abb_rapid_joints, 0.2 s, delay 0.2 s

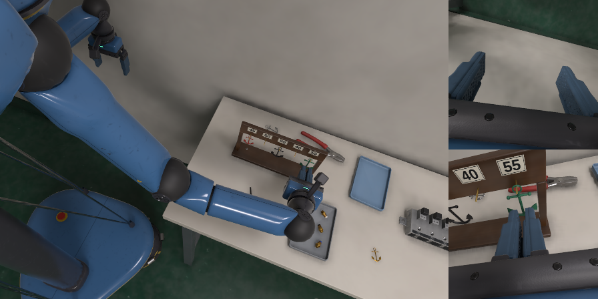R joints 87 26 61 65 -83 90, 309 -736 101, 90 -6 -42, -6 -100 0, 8. L joints -29 21 87 0 -108 29, 498 -18 73, 0 0 -100, 0 100 0, 94. Torso joints 695. Base. Camera -180 -559 898, 51 8 -85, 30 -95 10
T_ROB_R: MoveAbsJ [86.9,26.1,60.9,65.1,-82.6,90.3], vmax, fine, tool0;
T_ROB_R: g_MoveTo 8.1;
T_ROB_L: MoveAbsJ [-29.2,21.3,86.5,0.0,-107.8,29.2], vmax, fine, tool0;
T_ROB_L: g_MoveTo 94.0;
Set_torso [694.9];
Set_base [0.0,0.0,0.0];

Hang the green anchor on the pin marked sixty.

T_ROB_R: MoveAbsJ [85.1,26.5,60.3,65.1,-80.8,90.8], vmax, fine, tool0;
T_ROB_R: g_MoveTo 9.0;
Set_base [-0.1,-0.1,0.0];
